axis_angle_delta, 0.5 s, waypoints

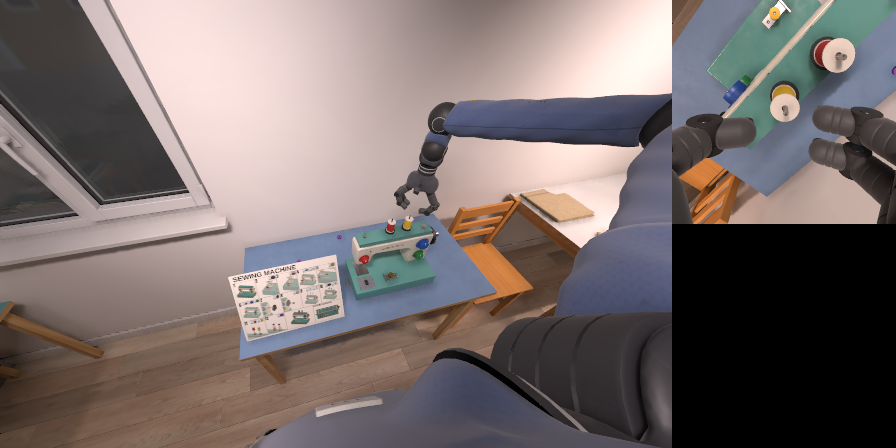R 671 -566 1136, 2 2 -100, 83 56 2, 42, tips 0 -33 158, 15 31 159, -15 32 160. Base. Head -20 45. Camera 133 -38 1744, 66 -24 -71, -34 -94 0

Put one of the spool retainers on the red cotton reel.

position: 2.8 7.4 3.1; rotation: -0.24 -0.02 0.97 1.3; gripper: 3.9; thumb: 0.0 0.1 0.1; index: 0.0 -0.1 0.1; middle: 0.0 -0.2 0.0
base: 0.0 0.0 0.0
